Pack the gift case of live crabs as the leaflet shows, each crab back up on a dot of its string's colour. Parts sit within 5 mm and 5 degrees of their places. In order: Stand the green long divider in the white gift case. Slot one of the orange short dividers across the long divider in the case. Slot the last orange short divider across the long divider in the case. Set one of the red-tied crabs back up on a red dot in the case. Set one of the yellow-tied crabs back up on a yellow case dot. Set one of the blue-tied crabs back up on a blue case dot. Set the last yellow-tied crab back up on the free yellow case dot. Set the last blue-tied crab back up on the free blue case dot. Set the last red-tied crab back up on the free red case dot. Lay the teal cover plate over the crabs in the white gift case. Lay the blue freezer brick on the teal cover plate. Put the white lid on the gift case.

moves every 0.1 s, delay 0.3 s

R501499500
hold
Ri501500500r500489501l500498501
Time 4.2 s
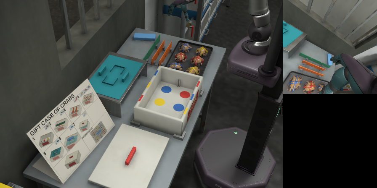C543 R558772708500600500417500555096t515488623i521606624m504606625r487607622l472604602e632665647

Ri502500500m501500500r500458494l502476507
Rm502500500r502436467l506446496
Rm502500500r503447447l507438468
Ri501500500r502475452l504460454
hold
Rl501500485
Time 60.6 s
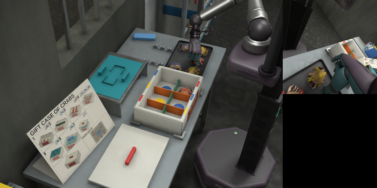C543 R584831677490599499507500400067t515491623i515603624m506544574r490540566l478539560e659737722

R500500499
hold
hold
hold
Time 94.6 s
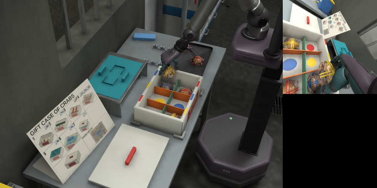C543 R539808625496599510410500457058t515498625i515596626m506545563r490542556l478542551e606680658

R491518484
R498512495
R500506499
hold
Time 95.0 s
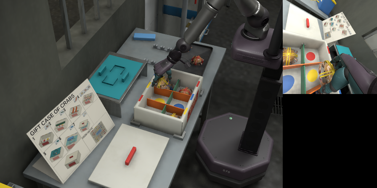C543 R530814610496599510409501458058t515498625i515596626m506545563r490542556l478542551e604688638

hold
hold
hold
hold
hold
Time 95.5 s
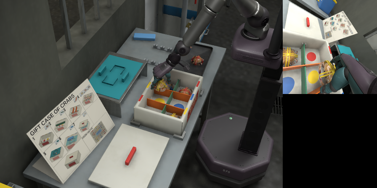C543 R529816609496599510409500458058t515498625i515596626m506545563r490542556l478542551e602691636

hold
R502498502
hold
R502498502
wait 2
R502505501
R502513501
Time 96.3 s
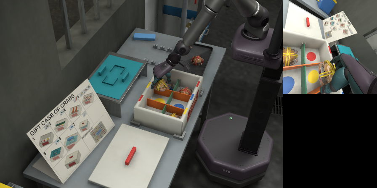C543 R529816609496599510409500458058t515498625i515596626m506545563r490542556l478542551e602691637

R502526501499501501500e478518511
R502536501e471525513
R502543502e468532513
R502544501e471535509
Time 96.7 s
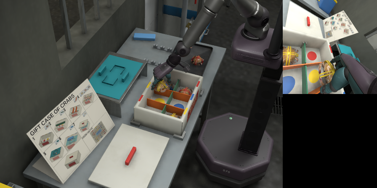C543 R530819609496599510409500458058t515498625i515596626m506545563r490542556l478542551e600692637

R502542500e475535506
R502536500t500506501i500492502r500501500e479532504
R502527501
R501518501
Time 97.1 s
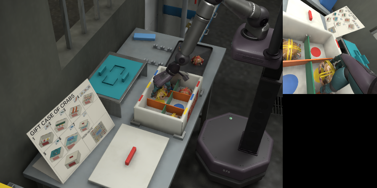C543 R530834609495599509409500459058t515498625i515596626m506545563r490542556l478542551e590702641

R501510501
R501506501t500506501i500495501
Rt500502500i500499500
R501502500t500499500i500501500
